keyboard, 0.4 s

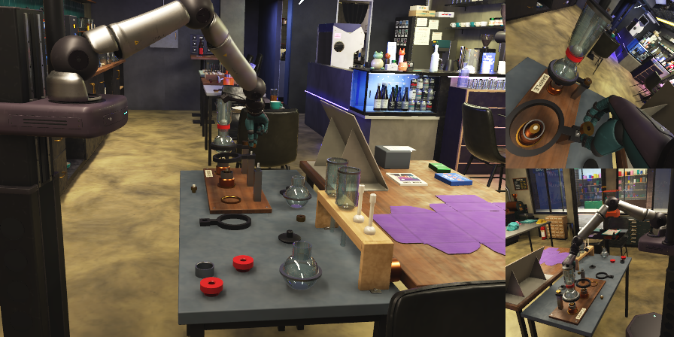R 9 367 1734, 0 100 -1, 11 1 99, 20, tips 15 31 124, 24 66 125, 6 67 125, -10 41 60, -22 40 55. Base. Camera 544, 1 26 97, 100 -3 0

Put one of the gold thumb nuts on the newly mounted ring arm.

> a1 f10 s3 x15
